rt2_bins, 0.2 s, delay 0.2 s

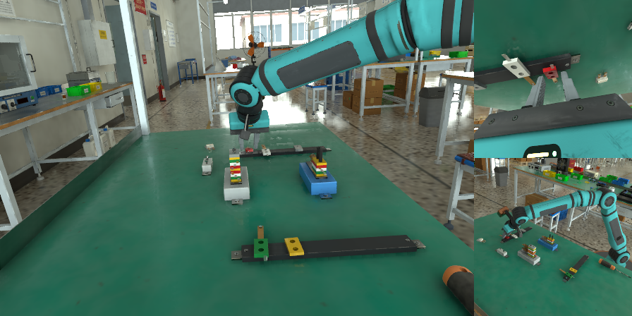R 856 -516 31, 12 -51 -85, 97 23 0, 32. Base. Camera 714 396 314, 18 -93 -33, -98 -17 -6

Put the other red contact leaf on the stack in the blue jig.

0 128 128 128 128 128 128 181 128 128 128
